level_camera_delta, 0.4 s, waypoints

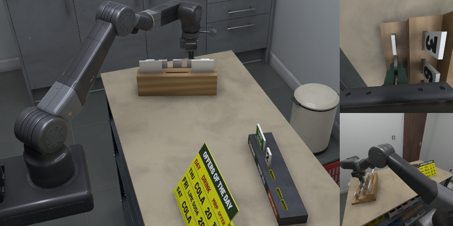R 52 987 1599, 0 100 0, -3 0 -100, 5. Base. Camera 1047, -2 62 79, 100 4 0

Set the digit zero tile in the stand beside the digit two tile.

R506380483500491500495 B500500500
